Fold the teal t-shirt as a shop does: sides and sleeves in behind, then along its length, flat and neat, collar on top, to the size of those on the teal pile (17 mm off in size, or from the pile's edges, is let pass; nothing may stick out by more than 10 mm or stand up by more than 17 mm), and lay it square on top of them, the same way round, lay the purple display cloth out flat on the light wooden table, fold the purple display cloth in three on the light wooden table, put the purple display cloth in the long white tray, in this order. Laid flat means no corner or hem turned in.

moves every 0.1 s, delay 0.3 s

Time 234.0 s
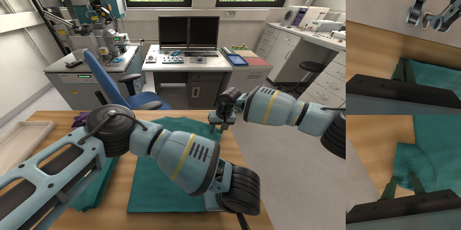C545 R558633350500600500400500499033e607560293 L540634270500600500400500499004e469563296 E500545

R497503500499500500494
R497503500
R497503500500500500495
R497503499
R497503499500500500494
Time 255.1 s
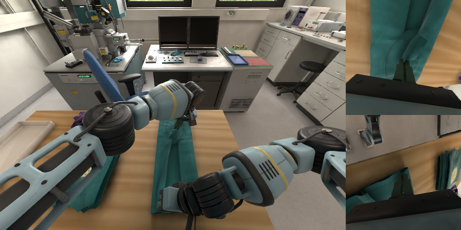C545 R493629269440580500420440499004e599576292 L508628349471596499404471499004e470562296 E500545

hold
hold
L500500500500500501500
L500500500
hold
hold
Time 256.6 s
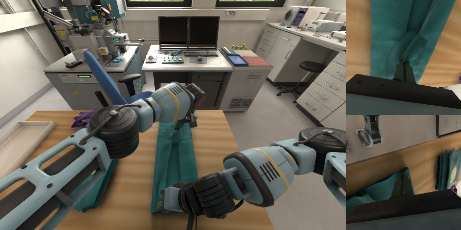C545 R492629270440580500420440499008e599576292 L507629350470595500405470499006e470562296 E500545

R506500500500500498500 L505500500500500497500
R512501500500500496500 L510501500500500495500
R516501500500500494500 L513501500500500493500
R518501500500500493500 L515501500500500492500
R520500501500500491500 L516501500500500492500
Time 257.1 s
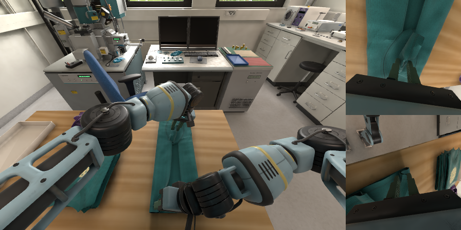C545 R494628270442581500419442499020e599574293 L507629350474597500403474499020e466562297 E500545

R522499501500500490500 L517500499500500492500e501498501
R524497502499500489500 L517499500500500492500
R525495503499500487500e501476505 L515497500500500492500
R525493504500500486500e498473506 L512495499500500493500
R525491505500500486503 L509492500500500494500
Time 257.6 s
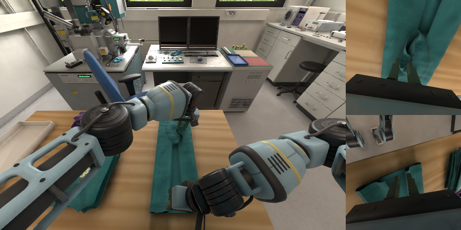C545 R505628270456590500410456499020e602567293 L516628350488599500401488499020e467562297 E500545

R526488506500500486500 L506490500500500496500
R526485507500500485500 L504488499500500497497
R525483507500500486500 L500487499500500498500
R523482508500500487500 L497487500500500498500
R521483508500500488500 L496487499
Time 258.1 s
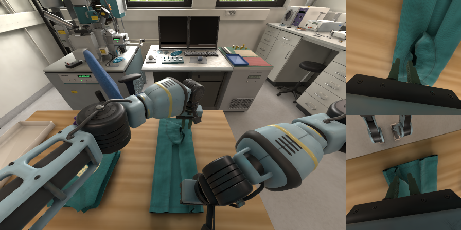C545 R519622273481598500402481499023e602553295 L520624349498600500400498499017e464560298 E500545

R517486507500500490500 L495488499
R510492504500500494500 L497493500
R504497501 L499497500
hold
R500500500
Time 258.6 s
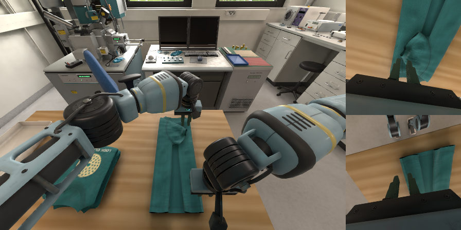C545 R529614277499600500400499499023e602544295 L519618349500600500400500499017e459557300 E500545

L498501500500500500496
L492505500
L486509499500500500497
L485512499
L488513499
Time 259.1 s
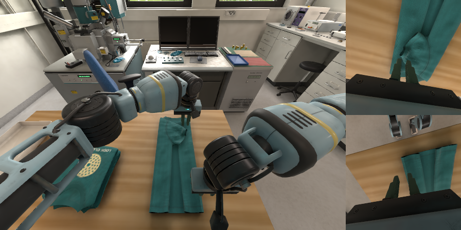C545 R529614277500600500400500499023e602543295 L517618349500600500400500499013e458558300 E500545

L492515499
L495516499e494505499
L498517499
L502516499
L508512499
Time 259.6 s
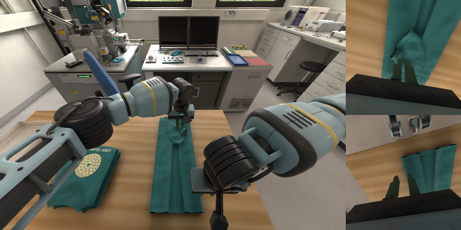C545 R529614277500600500400500499023e602543295 L512626348500600500400500499009e451562300 E500545

L512505500
L515502499
L515502499
L514503500
L514503500
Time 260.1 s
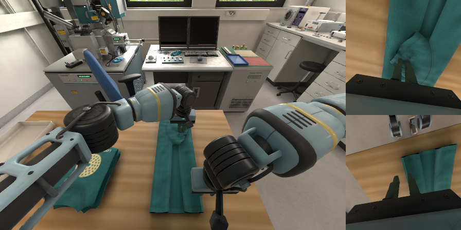C545 R529614277500600500400500499023e602543295 L516631348500600500400500499009e457564299 E500545

L514502501500500500497
L513501501
L508495500
L502486500501500500505
L491476501
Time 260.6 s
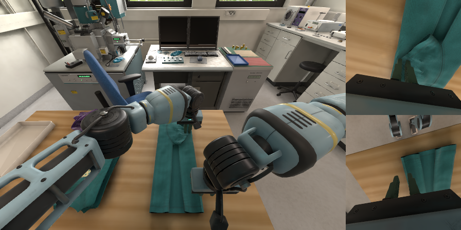C545 R529614277500600500400500499023e602543295 L523632348500600499400500499009e468565296 E500545

L483473502
L486481501
hold
hold
hold
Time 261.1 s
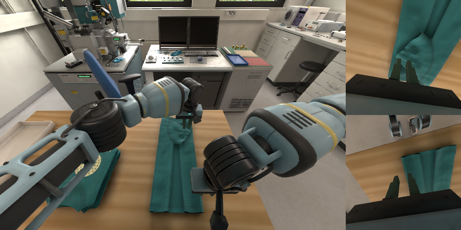C545 R529614277500600500400500499023e603543295 L519622349500600501400500499014e460560299 E500545

hold
hold
hold
L498499501500503500500e498496501
L496497502500507500503
L493496502500509500500
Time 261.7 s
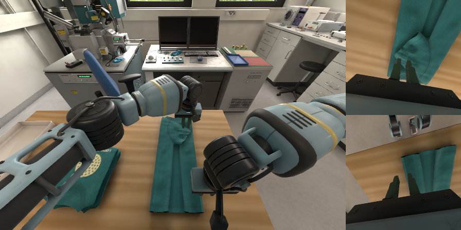C545 R529614277500600500400500499023e602543295 L519622348500600500400500499014e460560299 E500545

L493496501500509500500
L493496502500510500500
L492496502500511500503
L491497503499512500500
L491496503500513500500
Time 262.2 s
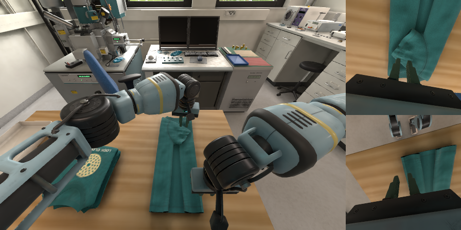C545 R529614277500600500400500499023e602543295 L516620349500600500401500515017e457558300 E500545

L491496503500514500500
L490496504500515500504
L489497504500515500500
L489497504500515500500
L489498504500516500500
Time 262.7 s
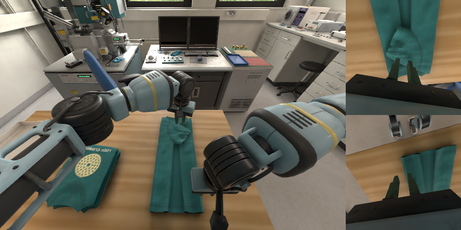C545 R529614277500600500400500499023e602543295 L511618351500600500408500539024e452558301 E500545

L489498505500517500504e492495501
L488499506500517500500
L488499506500516500500
L489501505500516500500
L489501506500517500504
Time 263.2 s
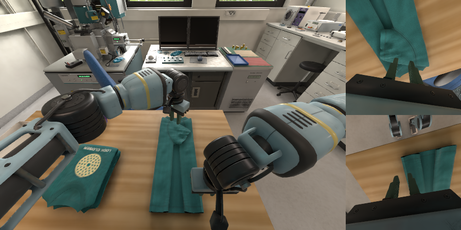C545 R529614277500600500400500499023e602543295 L505617353500600500424500565028e448556301 E500545

L488501506500517500500
L488501507500516500500
L489502507500516500500
L490503507500515500503
L490503506500515500500
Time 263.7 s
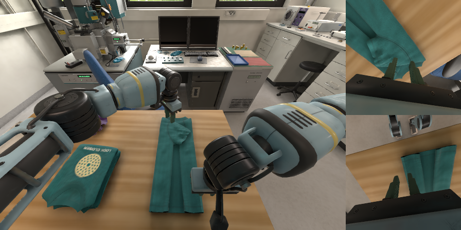C545 R529614277500600500400500499023e602543295 L499617356500600500447500585032e444557302 E500545

L490503506500514500500
L490504507500513500500
L491504507500513500503
L492504506500512500500
L493504505500511500500
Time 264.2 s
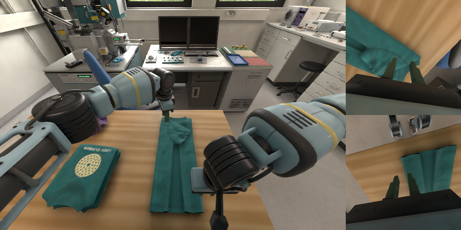C545 R529614277500600500400500499023e602543295 L493619360500600500472500596035e443558302 E500545

L493504505500511500500
L493504505500510500500
L494503505500508500500
L495503504500507500500
hold
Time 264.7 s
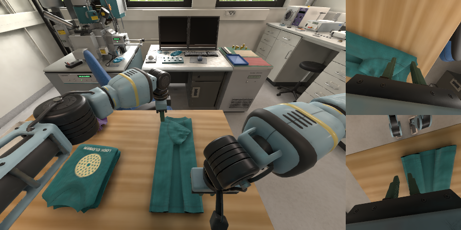C545 R529614277500600500400500499023e602543295 L489621363500600500492500600038e443559301 E500545

L499501501
hold
hold
hold
R499500499499500500500
R498501497498501501500e499497500
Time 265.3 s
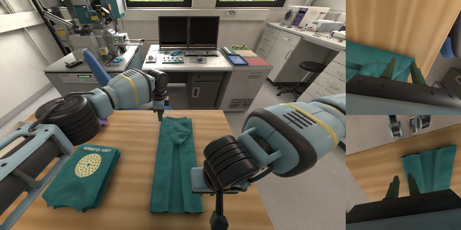C545 R529614277500600500400500499023e602543295 L488622364500600500499500600038e443559301 E500545

R497501494496503502500e500498499 L500500500500501500500
R495500490494505503500e500500499
R492500487491507504500e501500500
R490500484489508504500e501502500 Le499497501
R487498482487510505500e501503500
R485496480485512506500e501503499
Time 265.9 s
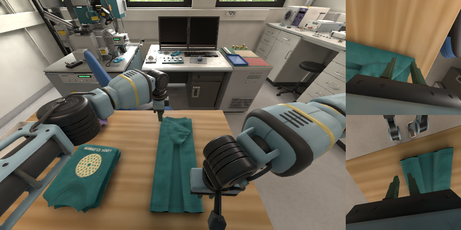C545 R527615274496600493400497505023e602543295 L488622364500600500499500600038e443560302 E500545

R482495479483514507500e502503499
R479492479481517507500e502503499
R476488479479519507500e503504499
R473484482478521507500e503504499 L500500500
R470481486477524508500e503504498
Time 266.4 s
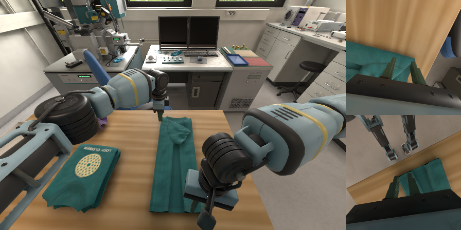C545 R519613263482593469404491528023e603544295 L488622364500600500499500600038e443558302 E500545

R467478490474526507500e504505499
R465474497473529507500e503503499
R464472506472531506500e504505498
R464472516471533505500e504506498
R465472527469535505500e503505498
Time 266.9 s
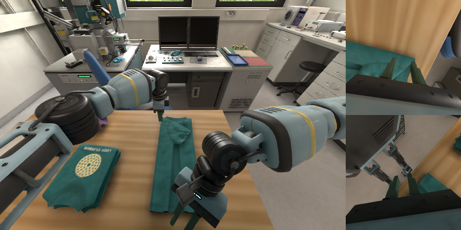C545 R503603255453570446427503568023e604546295 L488622364500600500499500600038e443558302 E500545

R468476536468536504500e503506499
R472480547468538503500e504506498
R478486555468539502500e504507498
R486493563467541501500
R495503569466542500500
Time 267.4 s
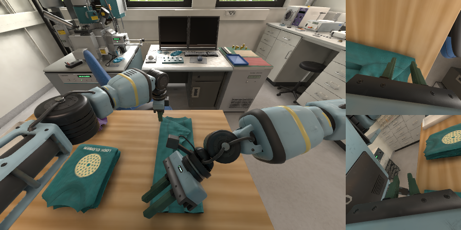C545 R485588268417537459478545586023e605548294 L488622364500600500499500600038e443558301 E500545

R504510573467543499500
R513514573471542499500e503504498
R520512574476541499500e504505498
R527508573480539498500e504505498
R533505569483537498500e502502499
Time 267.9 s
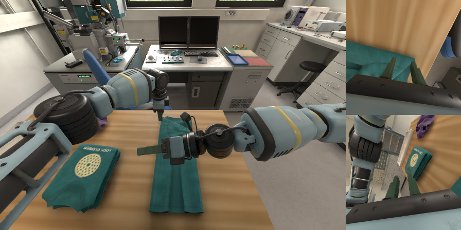C545 R480588304405528512531587539023e607551293 L488622364500600500499500600038e443558301 E500545

R539505562485536497500e502500499
R543507552484534496500e502500499
R546510541482532495500e502501499
R547513530481529494500e502501499
R545514519480526494500e501501499
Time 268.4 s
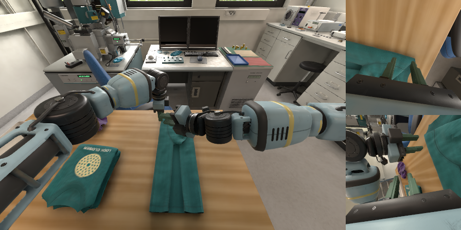C545 R497593340432544559541589480023e609552292 L488622364500600500499500600038e443558301 E500545

R543515510480524494500e501501499
R540514502479522494500e502500499
R536512495479519494500e500500500
R532509489480516494500e500500500
R529508485480514495500e502500499
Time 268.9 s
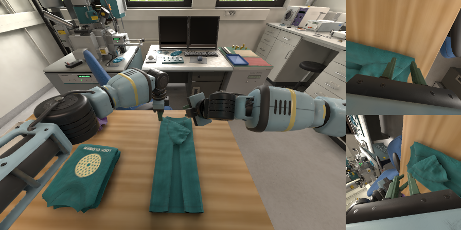C545 R521600352470573562528568433023e610553292 L488622364500600500499500600038e443558302 E500545

R525505482480512496500e500500500
R521502481482510496500e500500500
R517501481483508497500
R515500481484506497500
R513497482486505498500e500501500
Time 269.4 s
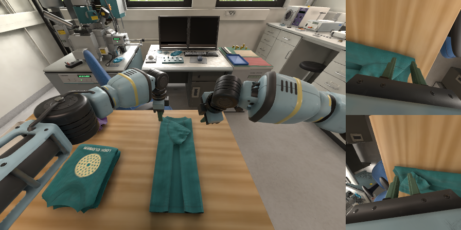C545 R537604345492593535511536407023e610552291 L488622364500600500499500600038e443558301 E500545

R510496484487504498500
R508497486489503499500
R506496489491502499500
R504497491493502499500
R503498494495501499500
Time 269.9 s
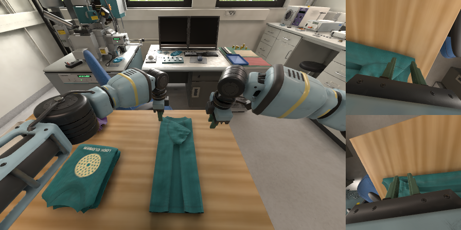C545 R544603336499600510503510400023e611552291 L488622364500600500499500600038e443558301 E500545

R502499496
R501499498499500500500
hold
hold
hold
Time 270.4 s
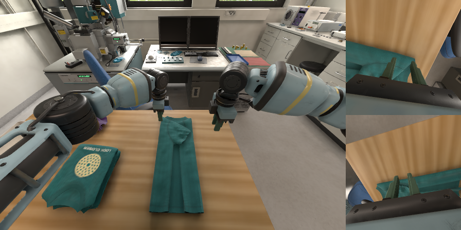C545 R546602332500600500501500400023e611552291 L488622364500600500499500600038e443558301 E500545

R494503510500500500504 L500501500
R489506521500500500508 L501501500
R485510527 L501502501
R483512530500500500504 L501503501500500500503
R482514531 L502503500
R482515532501500500504 L501503500
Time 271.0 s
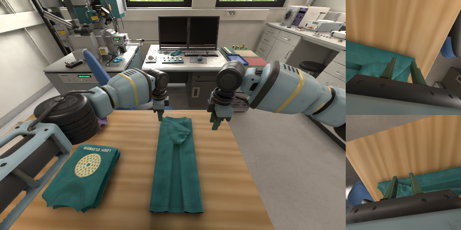C545 R543603338500600500501500400031e605553294 L488622364500600500499500600038e444558301 E500545

R483517530 L501503500
R484519528 L501504501
R485520524 L502503501
R486520521501500500503 L502503500
R489520516 L502503500
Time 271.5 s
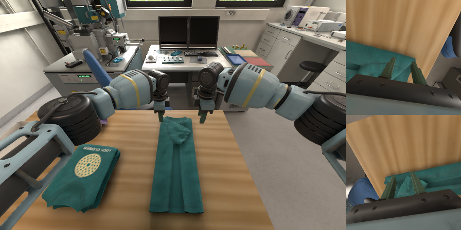C545 R533611354500600499501499400039e587557300 L489623364500600500499500600041e445559301 E500545

R491519512 L501503500
R494516509 L501502500
R495513506 L501501500
R497508503
hold
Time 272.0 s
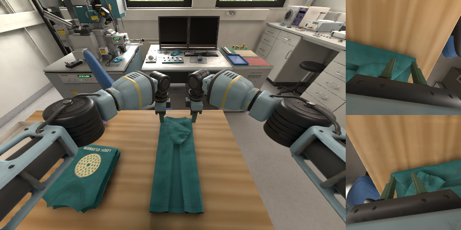C545 R527622363500600500501500400042e574562302 L490625364500600500499500600041e447560301 E500545

hold
hold
R500505500 L500505501
R499510500 L500511501
R499515500 L501515500
R499516500 L501516500
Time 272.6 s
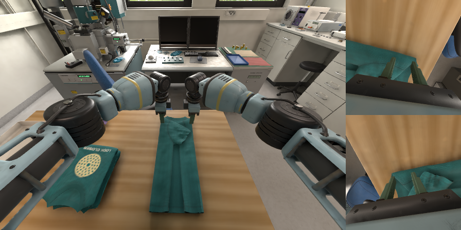C545 R526625364500600500501500400042e572563302 L490625364500600500499500600041e447561301 E500545

R499515500 L501515500
R499512500 L501512501
R499507500 L501507500
hold
hold
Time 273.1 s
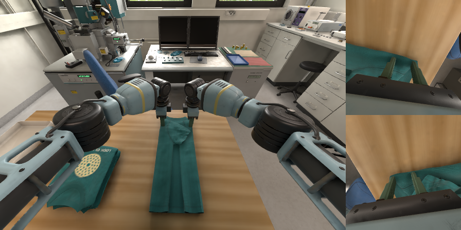C545 R525632364500600500501500400042e570567301 L490633365500600500499500600041e451565300 E500545

hold
R500504498500500500494 L500503499500500500494
R500504498500500500490 L500503498500500500490
R500503498 L500503498
R500503497499500500495 L500503498500500500495
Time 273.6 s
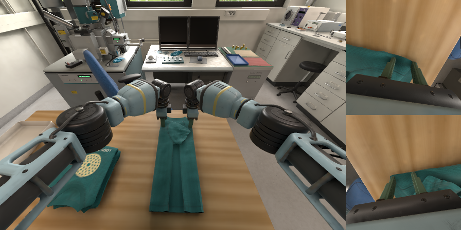C545 R525633364500600500501500400036e570567301 L491634365500600500499500600036e450565300 E500545

R500503497e502498500 L500503497
R500503497500500500495 L499503497500500500496
R500503497
R500503497499500500495 L499503497499499500494
R501503497499500500500 L500503497
